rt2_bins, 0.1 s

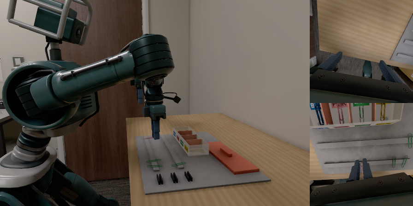R 373 -61 59, 1 0 -100, 16 -99 1, 10. L 344 282 146, 0 0 -100, 0 -100 0, 110. Base. Camera 258 -800 305, 15 98 -16, 99 -16 -2

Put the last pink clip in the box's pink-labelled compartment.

0 141 132 136 128 127 124 236 128 128 128 128 128 128 0 128 128 128
